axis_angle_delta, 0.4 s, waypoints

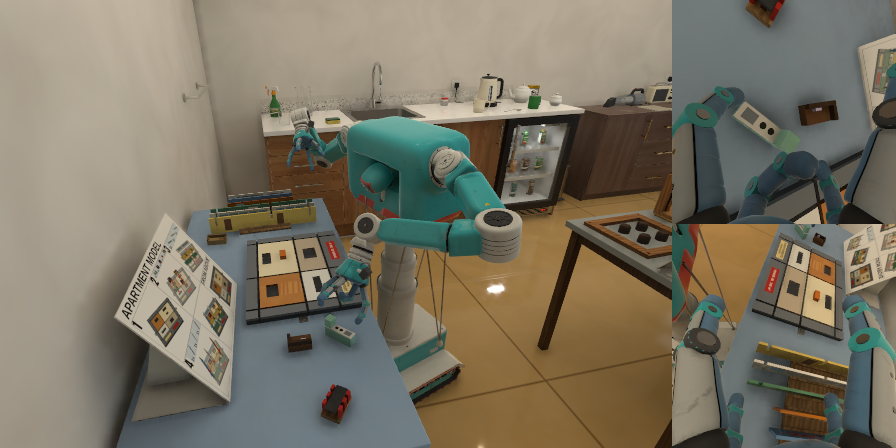R 251 -301 244, 30 73 -61, 77 -56 -30, 126, tips 0 -73 123, 72 0 123, 0 72 123, -72 0 123. L 499 375 83, 59 25 -77, 71 29 64, 72, tips 0 102 102, 55 0 124, 0 17 79, -54 0 123. Base. Camera 848 988 681, -44 -77 -46, -86 50 -2

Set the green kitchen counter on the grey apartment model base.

right position: 0.0 0.0 0.0
left position: 0.0 0.6 -0.6; rotation: -0.07 0.16 0.98 0.8; gripper: 7.2; thumb: 0.0 0.0 0.0; index: 0.0 0.0 0.0; middle: 0.0 0.0 0.0; ring: 0.0 0.0 0.0
